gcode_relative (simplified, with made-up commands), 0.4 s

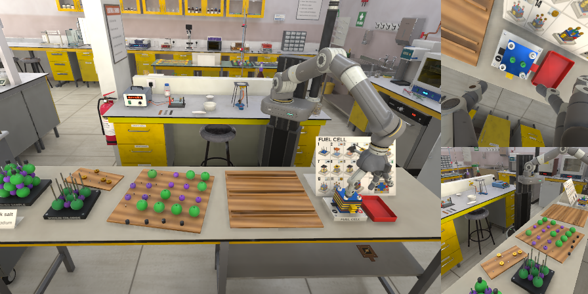R 530 526 163, 0 0 -100, -82 57 0, 101, tips 0 -69 176, 30 122 160, 0 56 178, -30 123 159. Base. Camera 1496 429 775, -75 -45 -49, -53 85 3

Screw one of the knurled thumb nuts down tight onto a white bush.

G91 G1 X9.3 Y-2.5 Z0.4 A-0.1 B0.1 C-11.2 S70.4
M100 (thumb) 0.0 10.3 0.0
M100 (middle) 0.0 -14.5 -0.1
